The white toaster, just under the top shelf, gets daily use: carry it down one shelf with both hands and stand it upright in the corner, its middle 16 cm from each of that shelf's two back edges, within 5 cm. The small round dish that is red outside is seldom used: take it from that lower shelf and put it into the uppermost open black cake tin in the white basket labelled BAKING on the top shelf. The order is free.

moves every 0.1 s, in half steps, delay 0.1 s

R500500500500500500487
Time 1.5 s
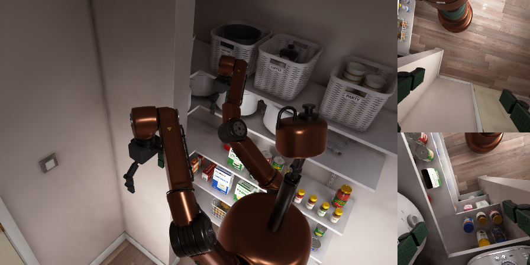C541 R550732572500600500441500419138e557707492 L473705417500600500441500419138e513681350

R498506501503498501500e500496491
R492518502506496503500e493496479
R482538505512490505500e478506462
R473562509518484509500
R464586514522478511500
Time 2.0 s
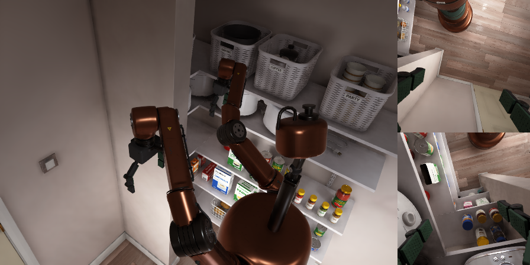C541 R548737573497600505445503417125e555707489 L473705417500600500441500419138e513682350

R460608518526474511500
R461622520525468509500e447548442
R465630523526466507500e454550450
R472630524522464502500e460550467
R480634526520464499500e463556481
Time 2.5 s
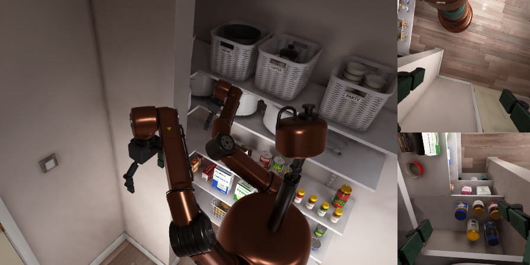C541 R539763577486597522465516408125e544716476 L473705417500600500441500419138e513681350

R489634526515462494500e469554496
R497636529513460491500e473556509
R504632529511458486500e476556519
R512632532509458482500e479560529
R518628534506458477500e483560536
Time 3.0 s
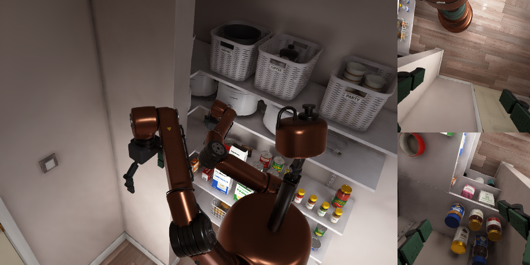C541 R537795584485595527498527404125e537729476 L473705417500600500441500419138e513681350

R524624537506456472500e484566540
R527614543506458468500
R529608548507460461500
R525594552507464453500
R521580554508470446500
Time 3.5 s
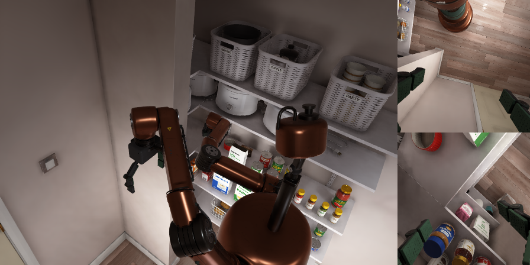C541 R543822594501596528537525411125e533745486 L473705417500600500441500419138e513681350

R520562555511478443500
R517546554514486436500
R512530550518494434500
R508518546520502435500
R513512543520506442500
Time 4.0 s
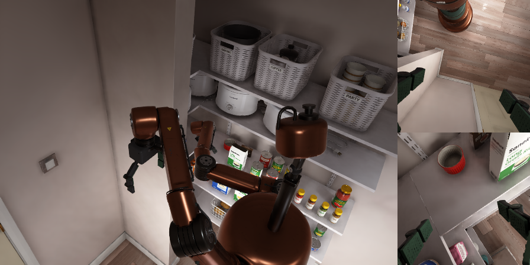C541 R547835606541583538557509418125e532768492 L473705417500600500441500419138e513681350

R526512545516508453500
R544516549509506470500
R558522555504504487500
R572526560499502498500
R578530563497500506500
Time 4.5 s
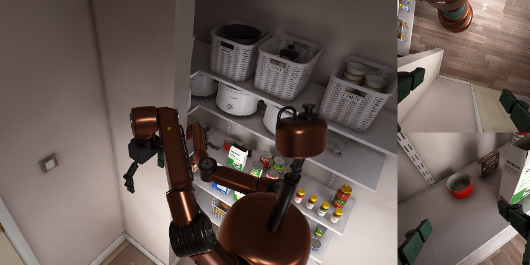C541 R556839618564565541554500416125e538784504 L473705417500600500441500419138e513681350

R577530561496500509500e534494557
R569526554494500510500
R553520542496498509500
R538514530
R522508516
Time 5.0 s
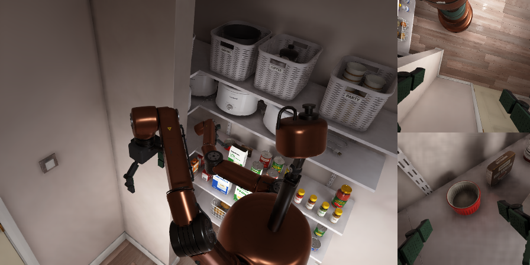C541 R571845630560570538554500416125e546784517 L473705417500600500441500419138e513681350

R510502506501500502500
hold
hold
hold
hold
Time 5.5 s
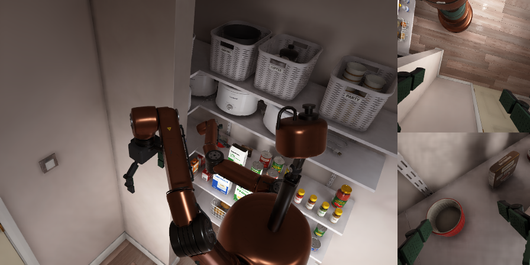C541 R573845631559571539554500416125e547784518 L473705417500600500441500419138e513681350

hold
R491502505500494500500
R480506510498486501500
R466512518498476501500
R460516523500468500500
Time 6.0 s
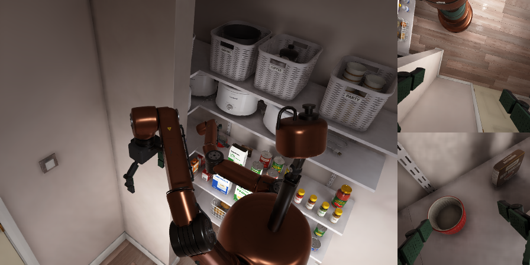C541 R571846633557571541559500419125e547784518 L473705417500600500441500419138e513681350

R468524530500468500500
R485532532500476500500
R508540537500486500500
R524548537
R531546534
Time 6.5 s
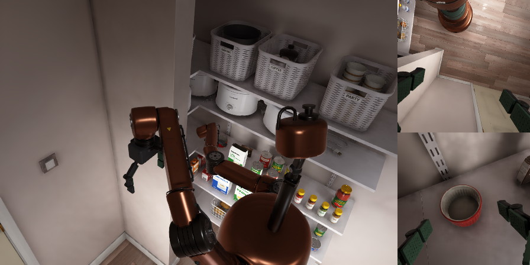C541 R567853640549571551573499431125e548786519 L473705417500600500441500419138e513681350

R527538526500500500460
R519524519501500502460
R511514512501500502460
R505508506501498502460
R503502501500498500460
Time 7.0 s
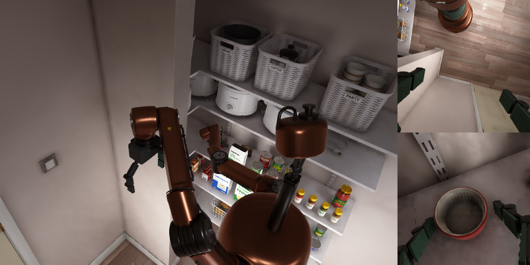C541 R572860645548571551573500431108e555791526 L473705417500600500441500419138e513681350

hold
hold
R500500500
hold
hold
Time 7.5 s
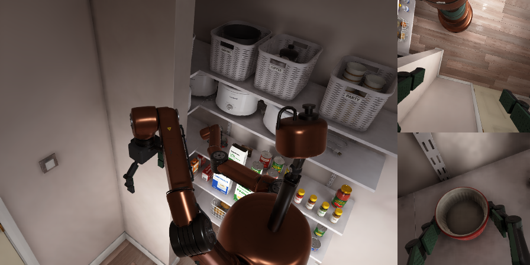C541 R572861645548571551573500432086e555791525 L473705417500600500441500419138e513681350

R500494500
R499486498
R496474493
R490464485502496499500
R478458466504492498500
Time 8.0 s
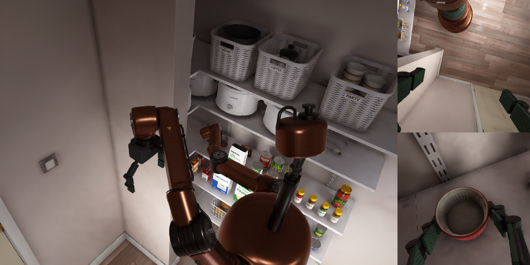C541 R572858645548571551573500432086e554790525 L473705417500600500441500419138e513681350

R464458449504486498500
R451460427504482498500e424456402
R442466411504478495500e424452388
R437470400504476495500
R435474396504474495500
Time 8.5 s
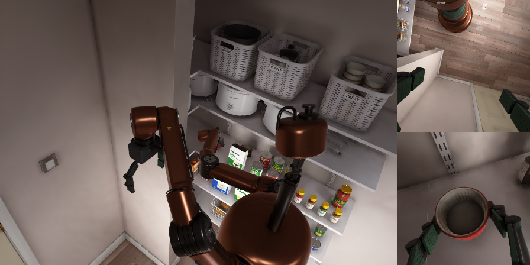C541 R561850630541569560582501443086e539781507 L473705417500600500441500419138e513681350

R433474397504474495500
R433474397504474495500
R433476397505474497500
R437476400505474497500
R444478410504476498500e490456404
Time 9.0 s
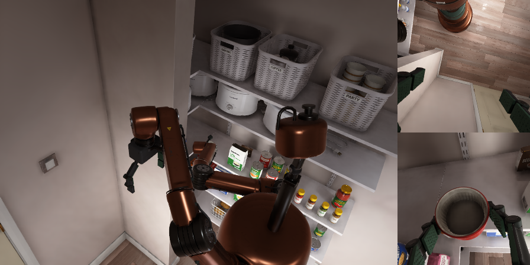C541 R545844606528565570593501463086e528769478 L473705417500600500441500419138e513682350

R454480425503480496500e496464423
R465486446501486497500e499478442
R477492465502492499500
R488496481502496499500
hold
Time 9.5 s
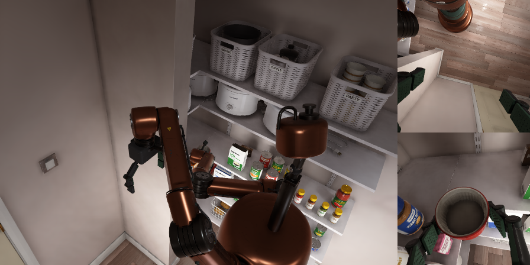C541 R536841592519563575597500475086e527763461 L473705417500600500441500419138e513681350

hold
hold
hold
R500498500 L502498499
R500492500e500506496 L502494499
R500482500e501516488 L504484498e503488501
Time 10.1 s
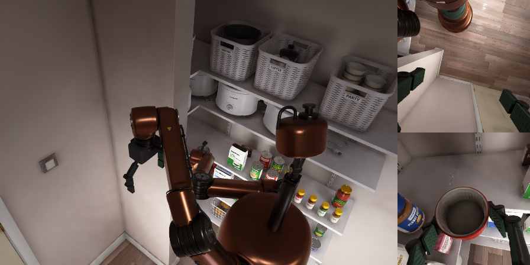C541 R536841591520563575597499475086e527763459 L473705417500600500441500419138e513681350

R502472499e502518483 L502474499e503476501
R502462499e502508483 L502464499e502466499
R502452499e504492487 L502454499e503456501
R500444500e504472491 L502446499e504452503
R500440500e503456494 L502440499e504450507
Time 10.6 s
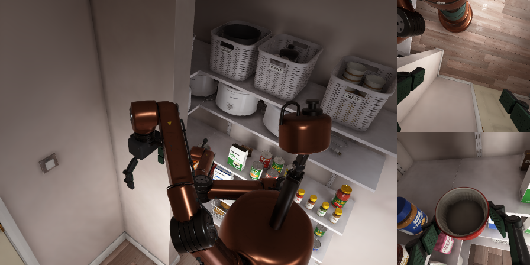C541 R536834592519563575597500475086e527765456 L473698417500600500441500419138e514675350

R500440500e503450496 L502442499e504450507
R501448497e504452498 L502448499e502450504
R500450500e504452498 L500452500e500452500
R500452500e502452499 L500450500e500452500
R500448500e502450499 L500448500e502450499
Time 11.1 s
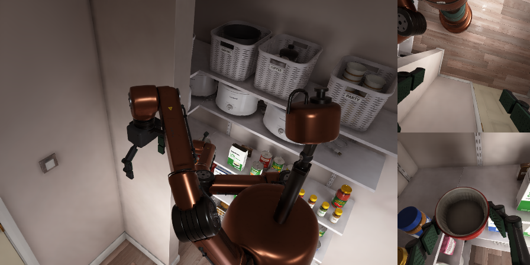C541 R536821591520563575597499475086e528754456 L473685417500600500441500419138e514663352

R500448500e502450499 L502448499e503448501
R500446500e502450499 L502448499e504448503
R502450499e502450499 L500452500e500450500
R502448499e502450499 L500450500e499452498
R500450500e502450499 L500450500e500450500
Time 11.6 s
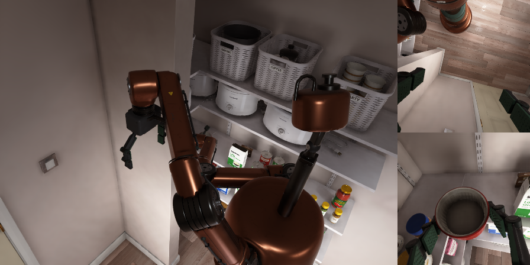C541 R536809592519563575597500475086e529742456 L473673417500600500441500419138e515652352

R500448500e502450499 L499448498e503450501
R502448499e502450499 L502450499e503450501
R502448499e502450499 L502450499e502452499
R500450500e502452499 L502452499e499452498
R499452498e500452500 L500454500e499452498
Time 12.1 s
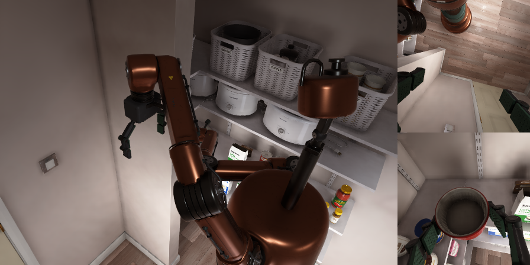C541 R536798592519563575597500475086e529731456 L473662417500600500441500419138e515640352

R500452500e500452500 L500454500e499452498
R502450499e502452499 L500450500e500452500
R502450499e500452500 L502450499e500452500
R502450499e501452497 L502450499e500452500
R502454499e500454500 L502454499e501452497
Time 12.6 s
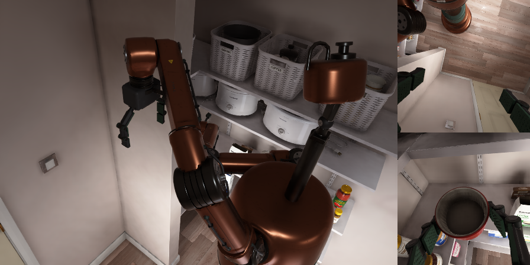C541 R536786592520563575597499475086e529720456 L473651417500600500441500419138e515629352

R500460500e501456502 L502462499e501452493
R500472500e501466502 L499472498e500462491
R500484500 L500484500e499478494
hold
R499496498
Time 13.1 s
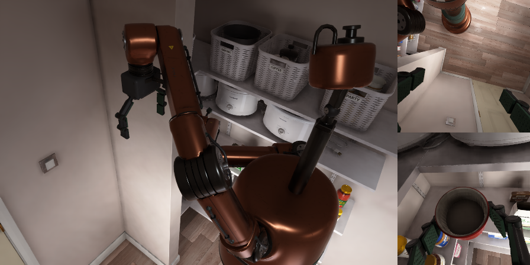C541 R536779592520563575597499475086e529711456 L473643417500600500441500419138e515619351

L502498499
hold
R502496499
hold
R499490498501498502500 L503500505501504502460
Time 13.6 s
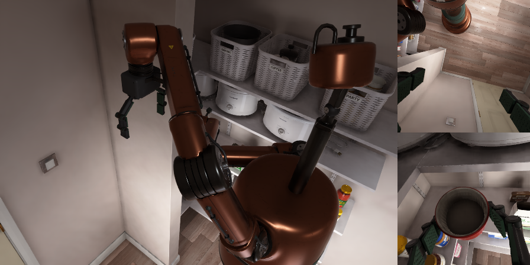C541 R536779592520563575597499475086e529711456 L473643417500600500441500419138e515619351

R496474497499496503500 L507504514500510504460e489506497
R494448492498494505500 L514512527499522512460e478512493
R490418489497492506500e502448481 L519518542500536518460e474516493
R485390485497490508500e503436476 L524524555501550524460
R486370482497490508500e507422474 L528524562501560529460
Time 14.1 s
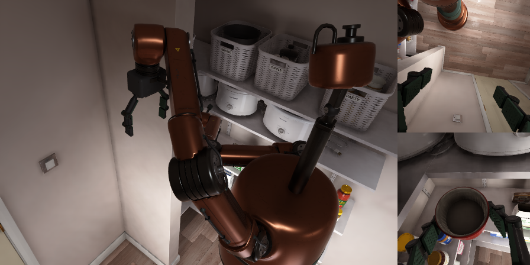C541 R535771591515564575598502479086e529706454 L475645422494600500431496427115e512621350

R488360481497490506500e509420475 L526524563501564533460
R491354482497490506500e513416477 L523522558503566537460
R492352484497490504500e516416483 L516520553506566537462e474520471
R494354485496490502500e520416487 L511518546506566537500e465528467
R497354486496490502500e522420491 L507516544506566537500e455536465
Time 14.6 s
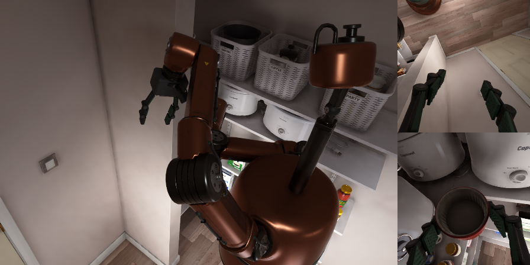C541 R532739587505567574599507487086e531688448 L480650436470595510409474469069e510622347

R500354487496492502500e524422494 L505514540508566537500e456536462
R506354490497492499500e526424498 L506512537509566538500
R507352492497492499500e528424506 L507510535510564540500
R511352494497492499500e531426511 L506508533510564542500
R512352494497492499500e532428517 L505508531510564542500
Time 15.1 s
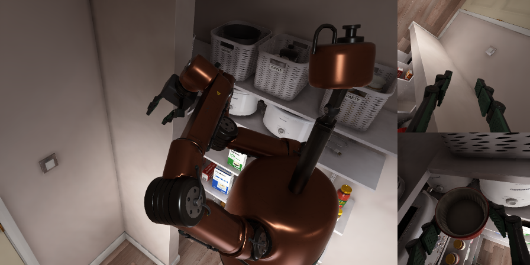C541 R532706584500569573600507494086e537670447 L481654445454581536417446514050e501630338

R515354499496494497500e534428523 L502510530510562542500
R517354502496494497500 L501510529510562542500
R522356507496494497500 L501510529513562543500
R528358510496492497500 L503510528514562545500
R533360516496492497500 L505510527514560545500
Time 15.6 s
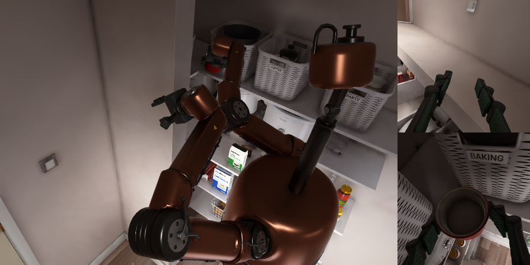C541 R535672584497571570600505499086e545653453 L482656452455561565455421542050e494642325

R539362523496492497500 L504512525517558545500
R545368535496490497500e570428579 L505512527517558545500
R553376547496490497500e581430591 L506514529518558547500
R564392562495488498500e590438604 L508514528519558549500
R575412576496488500500e597450614 L511516530520556548500
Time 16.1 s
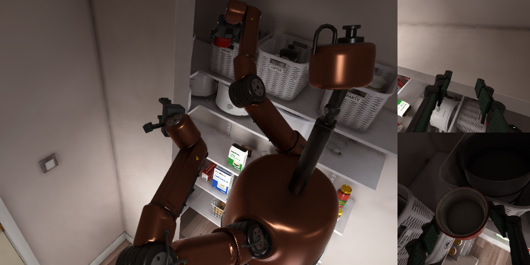C541 R544641590495574567600502506086e559637470 L483659459473537589509409540050e489656314

R582440588496486500500e599464617 L512518532521554550500
R586470597498484501500e597480612 L516522535521554550500
R587500602498484501500e584494596 L518526538522552552500
R583528599500486500500e566504579 L524530542523548553500
R568546587502488499500e542508555 L530534545523542553500
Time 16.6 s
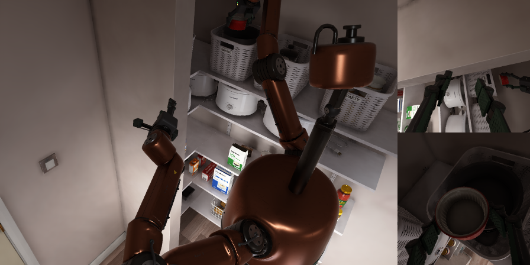C541 R563629610488577562599501517086e582630497 L487663466504517598557418511050e485664312

R547560568504490498500 L533536546520534551500
R528564551 L535536550519528549500
R510570537502496499500 L540538556516522548500
R500574527 L546544562516516548500
R496574522 L553544572511506548500
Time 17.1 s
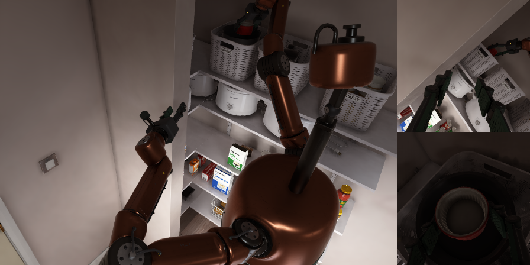C541 R574642626484577562597501524086e586632505 L495672478526509596584449482050e472674325

R498568517 L554546578509496547500
R498552510 L556542581507486544500
R499536503 L552540579505480540500
R501522497 L548532570502476535500
R501512497 L540526560500474527500
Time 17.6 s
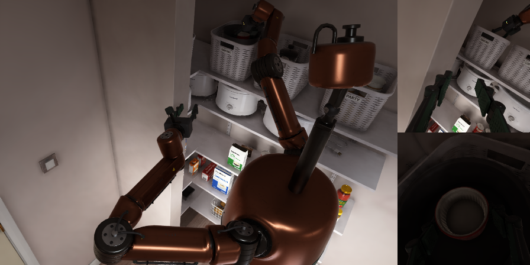C541 R573657630484577562597501524086e581635504 L507682496519512597597485483050e460693352

L529520543498478519500
R500506500 L517514529499484512500
R500506500 L508506516499492507500
hold
hold
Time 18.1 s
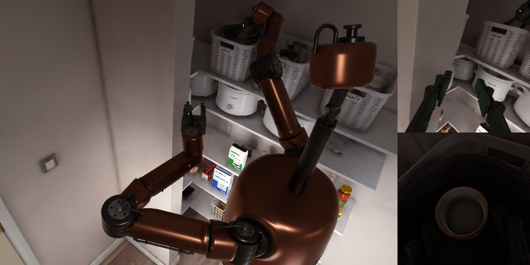C541 R573658630485576563597500524086e579635503 L514687506502514599600500498050e459695371

hold
R500506500498500501522
hold
hold
hold
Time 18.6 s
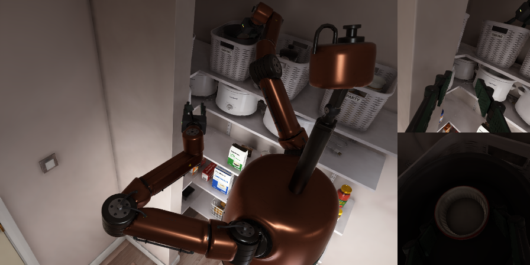C541 R573659630485576563597500524094e579635502 L513687506502514599600500498050e459695371

hold
hold
hold
hold
R501492497 L504494507500498500500
R503482494 L508488516501494502500
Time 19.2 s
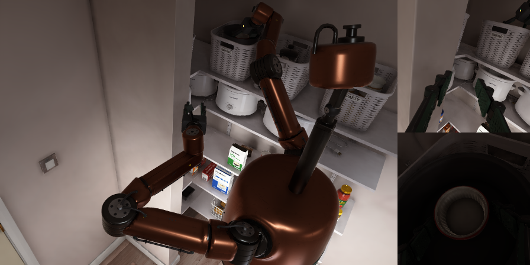C541 R573659630484576563597500524108e579635503 L513687506502514599600500498050e459695371

R505464488 L517478529504490503500
R507452483 L525470543505486504500
R506436477 L534460557505482504500
R503424471501498502500 L539452566503478505500
R493416465504496503500 L541448571501476502500
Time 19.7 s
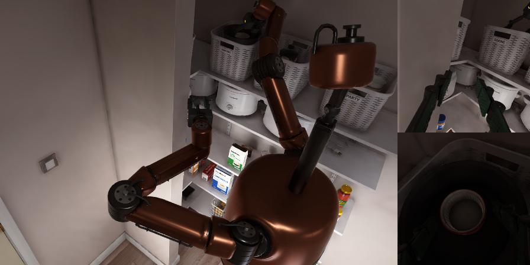C541 R574650627484576563597500524108e582633502 L517682514494512599600502506050e462691384

R483416459508490503500 L541448571500474500500
R466416448513486504500 L540452574500472500500
R448416439518480509462e504464430 L537458575500472500500
R432416429522476511500 L528464580500474500500
R426416426523472513500 L521464584500478500500
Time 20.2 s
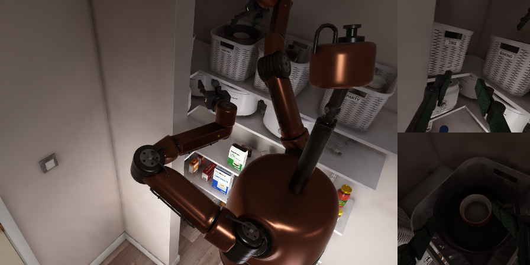C541 R568631617476571567595501532107e584627494 L526670532474512596596503526050e478677410

R420418424523472515500 L514462587502480499500
R416420424522470516500 L508458588504480500500
R412424426520470517500 L501452585505480502500
R410426427520468517500 L496444579506480503500
R408428431519468515500e493496461 L489436569508480503500
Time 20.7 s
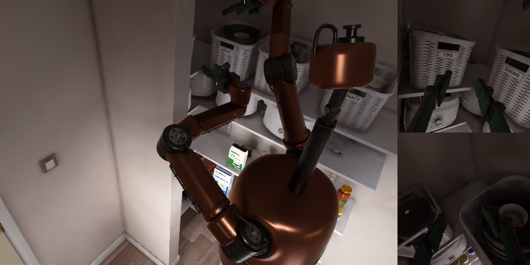C541 R550612600453554570584504553070e585620475 L530661552457511590590503543050e498669429

R406426432518468513500e492500475 L481432559508480503500
R403424435517470511500 L473426548508480503500
R407424438514470511500e495504503 L468424539508480503500
R419430443513474507500e490508516 L470428529508482503500
R435438453509478504500e494508523 L472436519507486501500
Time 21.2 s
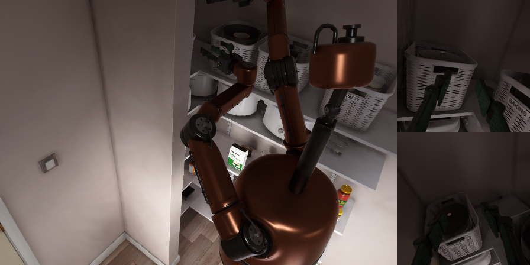C541 R528595585432539562569503573070e584620470 L525646566443505582582502557050e517664438

R452452464506484503500 L477452512507490501500
R469466475505488504500 L482464505504494500500
R483482484 L489482501503496501500
hold
hold
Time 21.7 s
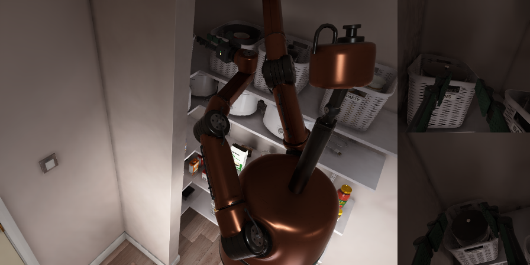C541 R517585577424534556559500581070e583621474 L521635569436502577577500564050e527662441

hold
hold
hold
R499504498 L499502498
R499508498e497512504 L501508497e498514501
R499516498e494524505 L501516497e499526503
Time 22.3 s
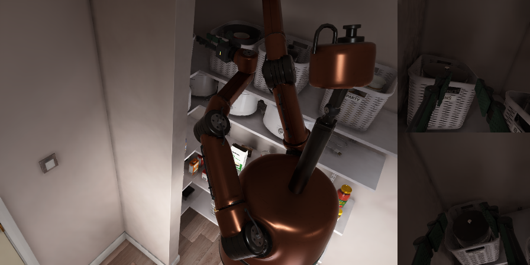C541 R517585577424534555559501581070e583621473 L521635569436502577577500564050e527662441

R500526500e493534508 L500526500e500536504
R500534500e494538505 L498532501e500540504
R500540500e493544504 L500542500e499546503
R499548498e492550502 L501548497e497554504
R499554498e490554498 L501554497e496558505
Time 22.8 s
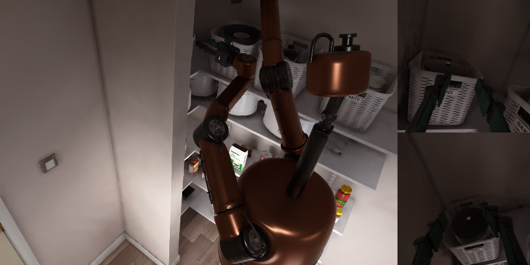C541 R517591577424534555559501581070e582628474 L521642569436502577577500564050e527670442

R499560498e488556495 L499560498e493562504
R500560500e488556495 L499560498e493560504
R500554500e491554500 L500554500e496556502
R501552497e494552501 L500550500e499554503
R501548497e495552503 L502548499e499554503
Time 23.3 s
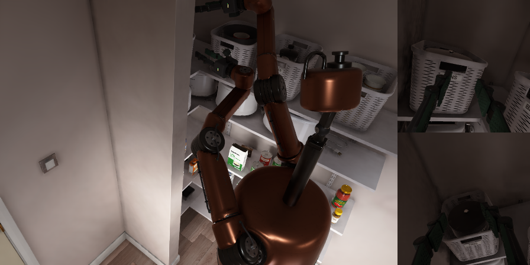C541 R517605577424534555559501581070e579641473 L521655569436502577577500564050e526684443

R501550497e495552503 L501548497e499554503
R499548498e496552505 L499548498e499552503
R499552498e495554503 L497552499e496554502
R500552500e495554503 L497552499e497556504
R500550500e496554505 L499550498e499554503
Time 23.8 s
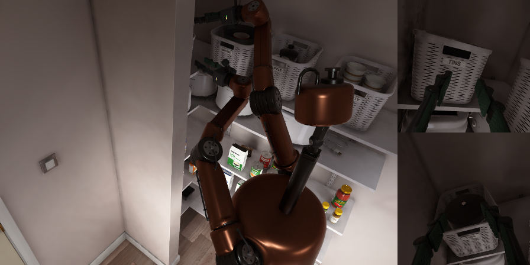C541 R517617577424534555559500581070e578653473 L521667569436502577577500564050e525696443

R499550498e496552505 L502550499e499554503
R499552498e495552503 L502552499e497554504
R499550498e495552503 L499550498e497554504
R500550500e493552504 L497552499e495554503
R499550498e493552504 L497548499e497552504
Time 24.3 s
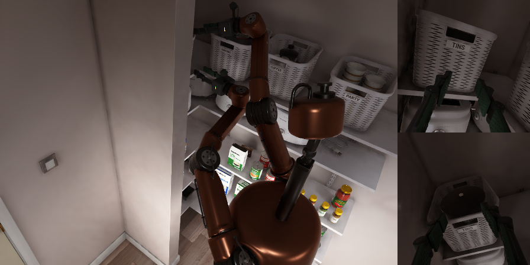C541 R517629577424534555559501581070e577666474 L521679569436502577577500564050e525709444

R499552498e493552504 L499552498e496554505
R499550498e496552505 L500548500e497554504
R500550500e494554505 L500552500e496554505
R500552500e493554504 L500552500e496554505
R499554498499500498500e490554503 L499554498e494556505
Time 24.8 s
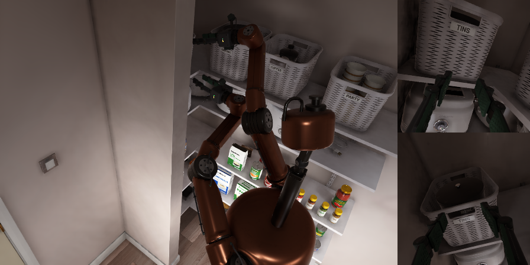C541 R517641577424534555559501581070e575678474 L520691569436502577577500564050e524722445

R499554498e489552501 L499552498e494556505
R499548498e492550502 L499548498e494552505
R499546498e492550502 L500548500e494550505
R499546498e492550502 L500546500e494550505
R499548498e491550500 L500548500e494550505
